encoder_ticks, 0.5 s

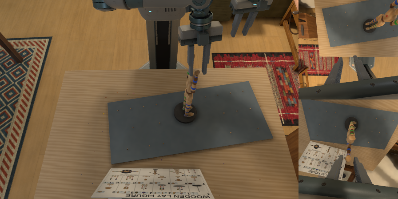R joints 120 -2 -88 68 -80 92 62, 655 127 435, 34 5 -94, -16 99 0, 36. L joints 145 54 -114 115 -54 98 66, 447 311 407, 0 0 -100, 16 -99 0, 36. Torso joints 759. Base. Camera 1128 7 1089, -48 -6 -88, -3 100 -6
3413,2027,1045,2821,1135,3099,2750,36,3701,2668,752,3360,1439,3162,2800,36,759,0,0,2048

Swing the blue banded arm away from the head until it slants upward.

3408,2029,1043,2828,1131,3094,2754,36,3701,2668,752,3360,1439,3162,2800,36,759,0,0,2048
